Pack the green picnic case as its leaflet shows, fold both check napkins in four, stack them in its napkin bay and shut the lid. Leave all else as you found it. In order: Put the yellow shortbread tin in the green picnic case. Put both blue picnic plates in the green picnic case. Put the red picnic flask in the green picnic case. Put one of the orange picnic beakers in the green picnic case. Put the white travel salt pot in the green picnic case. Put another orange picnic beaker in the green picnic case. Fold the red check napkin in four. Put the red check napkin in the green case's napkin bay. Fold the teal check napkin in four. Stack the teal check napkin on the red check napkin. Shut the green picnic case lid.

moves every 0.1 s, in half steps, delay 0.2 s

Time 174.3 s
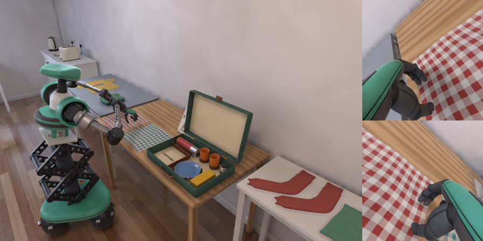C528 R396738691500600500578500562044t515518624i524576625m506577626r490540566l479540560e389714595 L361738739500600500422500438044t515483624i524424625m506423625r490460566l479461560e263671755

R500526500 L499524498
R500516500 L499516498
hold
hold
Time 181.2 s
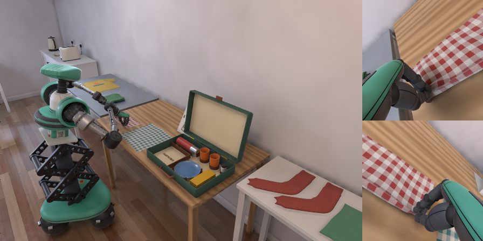C528 R384739682500600500579500562000t515536625i525547625m508550626r490543556l478542551e387716587 L349739730500600500422500438000t516460624i524453624m506453624r490457556l478458551e256672755

Rt503528488i495489495m497488493 Lt502476489i496510495m499508495r500500501
Rt502513495i498501499m498500497r501498503l500500502 Lt501491496i499498500m500497499r500501502l501502502
Rt501495499i500516502m499512499r500499505l501497505 Lt499508500i500484502m500484501r500501505l500501504
Rt500488500i500520501m499517500r500498506l501496506 Lt498515501i500481502m500480502r500502505l500502505
Rt500484501i500517500m499516501l501498506 Lt497519501i500481499m499481502
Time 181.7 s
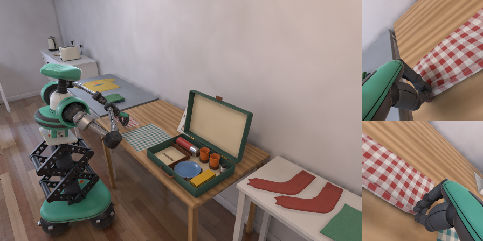C528 R384739682500600500579500562000t515538624i525550625m507553625r490542558l478542552e387716587 L349739730500600500422500438000t517459623i525450626m507450624r490458557l479460552e256672755

Rt500491501i499509499m499508501r500500502 Lt499511501i499490499m499491501r500500502l500500502
Ri499503499r500500502 Lt500503500i499496499m500498500r500500502l501500502
Ri499500500r500500502 Lm500501500r500500502
R503490505500492500500t500497500i500503500m500503500r500500502 L501490497500508500500t500503500i500496500m500497500r500500502l500500502
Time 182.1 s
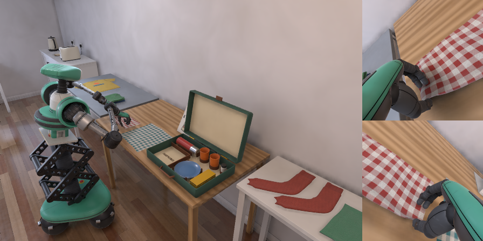C528 R384739682500600500579500562029t515525625i524569625m506569625r490541563l479539559e388716587 L349739730500600500422500438031t515476624i524431625m506430626r490459562l478461557e256672755

R510472515500476500500t500492500i500507501m500508500r500500502 L504474494500524500500t500507500i500493500m500493500r500500502l500500502
R513460527501464502500i500507500e520472504 L505462491502536499500
R513460531501462502500t500495500 L508460489502540499500r500501501
R513464536501462502500 L509464487502540499500r500501501
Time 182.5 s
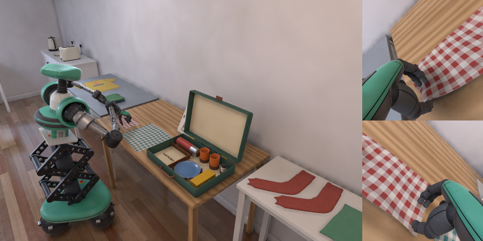C528 R386736684500600500571500570038t515520625i524573626m506574626r490540565l479539559e389715588 L350736729500600500415500447039t515480624i523426625m506426626r490459565l478461559e255671755

R513468540501460502500 L512468483500538500500
R512472543501460502500 L514472482500538500500
R510476544501462502500 L515476481502538499500
R509478547501462502500 L515480480502540499500
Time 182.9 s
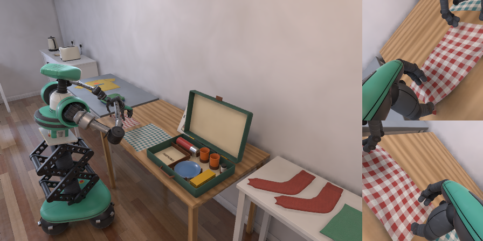C528 R388728692499600499548501588044t515517625i524576625m506577626r490540566l479539559e392710591 L352728726500600501404501473044t515482624i523424625m506424626r490460566l478461560e251668755

R508480547503462501500 L515482477502540499500
R506484548503462501500 L517486476500540500500e516488501
R505488547501462502500 L517488476500538500500e521490501
R502492546501462502500 L517490476502538499500e521492501
